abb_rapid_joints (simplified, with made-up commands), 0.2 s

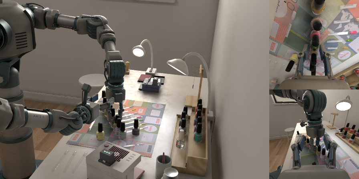R joints 61 71 -92 111 23 33 -142, 456 -171 173, 39 92 -2, 92 -39 1, 60. L joints 91 -2 -110 71 -86 71 7, 493 -89 52, -1 0 -100, 91 41 -1, 35. Torso joints 324. Base. Camera 601 -1226 684, -2 92 -40, 100 4 4
T_ROB_R: MoveAbsJ [61.5,71.4,-91.6,111.1,22.7,32.6,-141.6], v10, fine, tool0;
T_ROB_R: g_MoveTo 60.0;
T_ROB_L: MoveAbsJ [91.0,-1.8,-109.6,71.4,-85.6,70.5,7.3], v10, fine, tool0;
T_ROB_L: g_MoveTo 34.9;
Set_torso [323.8];
Set_base [0.0,0.0,0.0];

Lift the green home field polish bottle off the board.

T_ROB_L: MoveAbsJ [91.1,-1.7,-109.7,71.7,-85.9,70.3,7.6], v10, fine, tool0;
T_ROB_L: g_MoveTo 0.0;
Set_base [0.0,-0.1,0.0];
